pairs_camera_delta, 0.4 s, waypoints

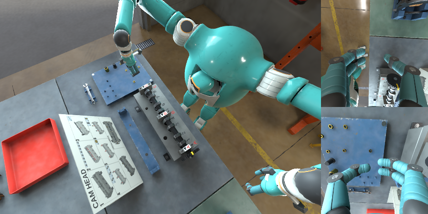R -167 -209 854, 2 40 92, 60 73 -33, 15, tips 0 -17 129, 12 15 130, -12 15 130. L 346 269 527, 2 41 91, -85 49 -20, 42, tips 0 31 145, 12 -29 146, -12 -29 147. Base. Camera 822, -1 -41 -91

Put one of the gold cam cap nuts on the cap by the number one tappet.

R: position x=-9 y=+9 z=+49 rotation rx=+0.1 ry=+10.8 rz=+24.7 grip=+1 thumb thumb_x=+0 thumb_y=+0 thumb_z=+0 index index_x=+0 index_y=+1 index_z=+0 middle middle_x=+0 middle_y=+1 middle_z=+0 | L: position x=+0 y=+0 z=+0 grip=+1 thumb thumb_x=+0 thumb_y=-1 thumb_z=+0 index index_x=+0 index_y=+0 index_z=+0 middle middle_x=+0 middle_y=+0 middle_z=+0
